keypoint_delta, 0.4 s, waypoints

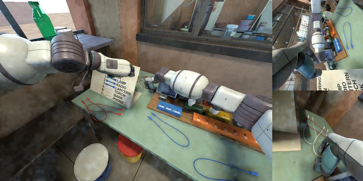R 112 576 664, 0 100 2, -40 -2 92, 9, tips 24 37 133, 27 79 134, 9 54 93. L -52 268 424, 15 68 71, -99 13 9, 11, tips 21 -36 153, 23 -80 155, 9 -54 93. Base. Camera 575, 0 66 75, 100 0 0

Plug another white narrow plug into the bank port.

R501509498495500509500500496t500505500i500494501m500500500 L500500501t500500500i500500500m500500500 B500500500
